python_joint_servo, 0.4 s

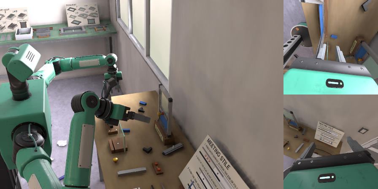R joints 75 73 -18 127 -95 94 11, 472 -367 635, 83 17 -54, 41 -84 36, 110. L joints 56 75 -51 96 93 -92 101, 543 498 271, 3 -21 -98, 99 -11 6, 32. Torso joints 777. Base. Camera 260 -1249 1253, 22 84 -50, 97 -26 -1
right.servo_j([1.307, 1.271, -0.306, 2.224, -1.661, 1.640, 0.188])
right.gripper.move(0.110)
left.servo_j([0.983, 1.306, -0.882, 1.669, 1.628, -1.601, 1.771])
left.gripper.move(0.032)
torso.move(0.777)
base.move(0.000, 0.000, 0.000)

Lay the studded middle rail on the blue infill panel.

right.servo_j([1.304, 1.273, -0.303, 2.225, -1.659, 1.638, 0.188])
left.servo_j([1.117, 1.077, -1.194, 1.568, 1.504, -1.355, 1.610])
